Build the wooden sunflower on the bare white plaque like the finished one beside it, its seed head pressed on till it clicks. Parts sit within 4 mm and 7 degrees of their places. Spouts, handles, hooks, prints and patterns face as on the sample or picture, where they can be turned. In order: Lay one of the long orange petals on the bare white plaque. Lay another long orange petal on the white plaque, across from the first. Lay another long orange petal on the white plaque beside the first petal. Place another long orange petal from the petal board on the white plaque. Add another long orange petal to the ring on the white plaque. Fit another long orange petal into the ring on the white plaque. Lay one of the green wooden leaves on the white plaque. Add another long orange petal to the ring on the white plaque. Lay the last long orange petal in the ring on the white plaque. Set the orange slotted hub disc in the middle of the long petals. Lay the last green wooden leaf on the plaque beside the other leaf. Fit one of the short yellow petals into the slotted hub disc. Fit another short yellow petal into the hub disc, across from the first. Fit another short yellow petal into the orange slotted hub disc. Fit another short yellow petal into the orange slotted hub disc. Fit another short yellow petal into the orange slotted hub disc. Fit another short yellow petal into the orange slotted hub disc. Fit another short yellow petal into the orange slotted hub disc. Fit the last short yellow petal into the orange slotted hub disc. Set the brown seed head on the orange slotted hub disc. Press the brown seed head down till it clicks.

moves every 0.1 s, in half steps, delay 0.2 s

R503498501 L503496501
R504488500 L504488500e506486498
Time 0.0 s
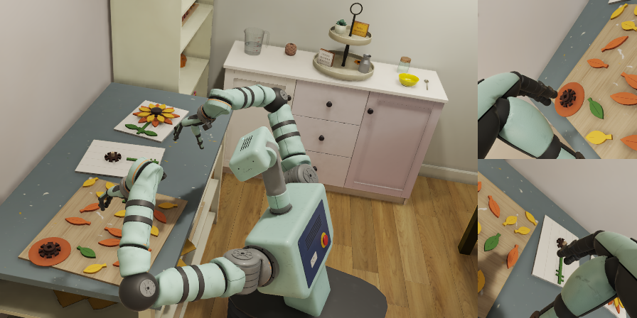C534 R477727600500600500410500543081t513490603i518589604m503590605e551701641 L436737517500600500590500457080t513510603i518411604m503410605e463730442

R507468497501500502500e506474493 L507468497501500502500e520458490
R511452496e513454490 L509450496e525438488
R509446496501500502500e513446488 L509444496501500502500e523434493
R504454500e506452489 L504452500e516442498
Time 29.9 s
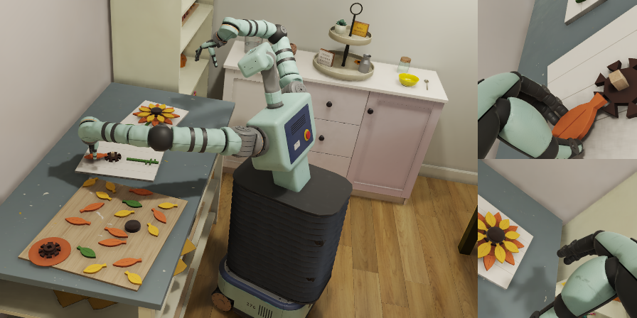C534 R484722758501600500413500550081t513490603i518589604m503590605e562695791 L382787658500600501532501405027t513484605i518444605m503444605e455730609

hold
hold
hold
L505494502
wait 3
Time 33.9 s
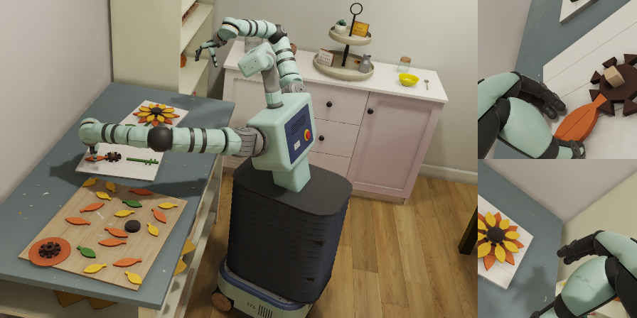C534 R484722758501600500413500550081t513490603i518589604m503590605e562695791 L382787658499600501530501404039t513487605i518435605m503435605e455730609

L515492451500492500500
L518494432500492500500
L521496418499490498500
L524496410499488498500
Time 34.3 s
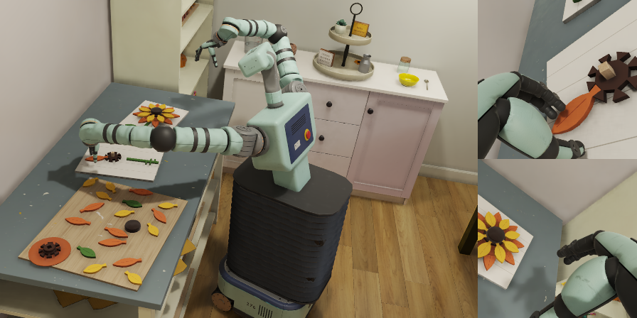C534 R484722758501600500413500550081t513490603i518589604m503590605e562695791 L385785646499600501535501406039t513487605i518435605m503435605e459728601

L525496408500488500500
L525496408500488500500
L524496409500488500500
L523496407500488500500
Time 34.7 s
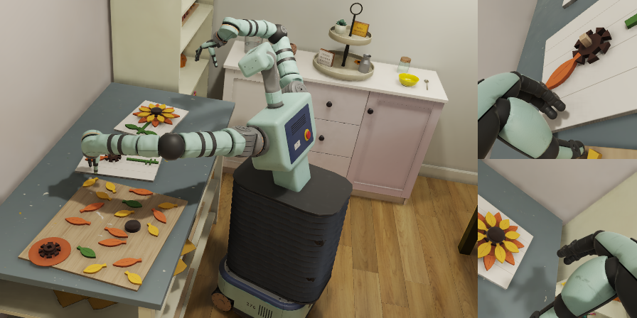C534 R484722758501600500413500550081t513490603i518589604m503590605e562695791 L390785625499600501544502410039t513487605i518435605m503435605e467726589

L523496407499488498500
L525496408499488498500
L524496409500488500500
L524496409500488500500
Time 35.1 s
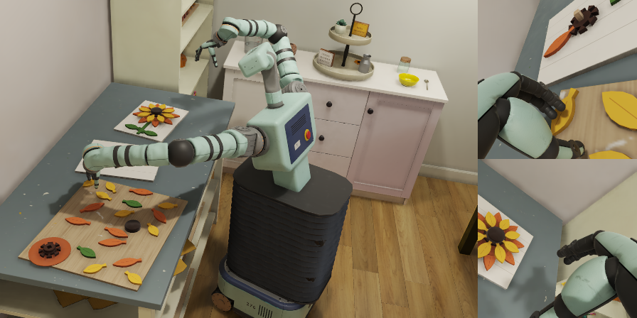C534 R484722758501600500413500550081t513490603i518589604m503590605e562695791 L395786604499600501552501414039t513487605i518435605m503435605e475726580

L521496423500488500500
L516500438498490501500
L513504456
L509502475500496500500
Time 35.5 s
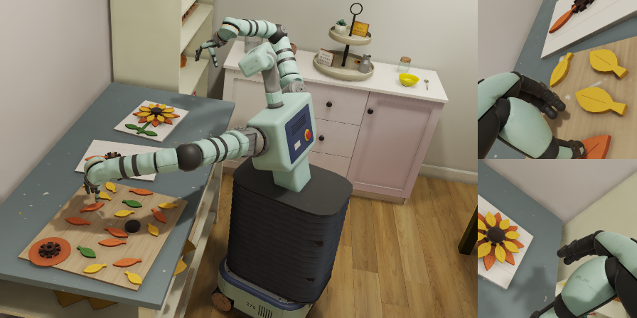C534 R484722758501600500413500550081t513490603i518589604m503590605e562695791 L398786588499600501558502419039t513487605i518435605m503435605e481726576

L506500489
hold
hold
hold
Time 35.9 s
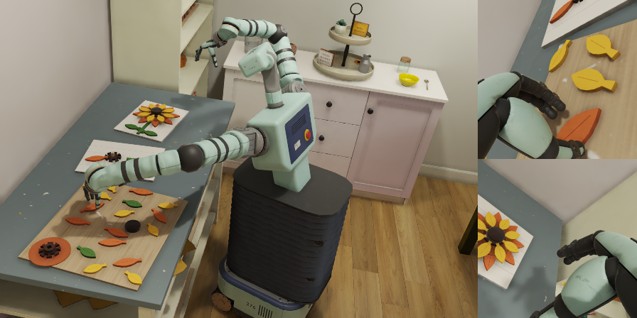C534 R484722758501600500413500550081t513490603i518589604m503590605e562695791 L399787586499600501560502420039t513487605i518435605m503435605e481726576

hold
hold
L501496502
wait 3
L504504499
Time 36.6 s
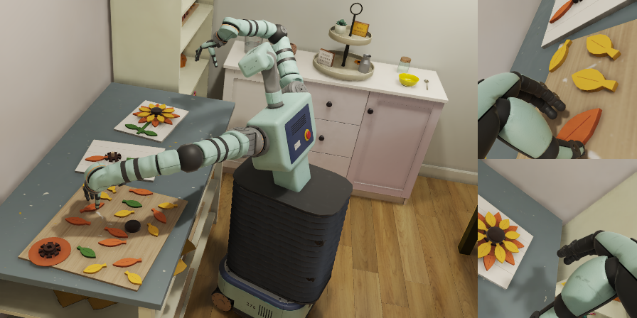C534 R484722758501600500413500550081t513490603i518589604m503590605e562695791 L399787586499600501559502420039t513487605i518435605m503435605e481726576

L505512496
L506514498
L504510500
L503506501
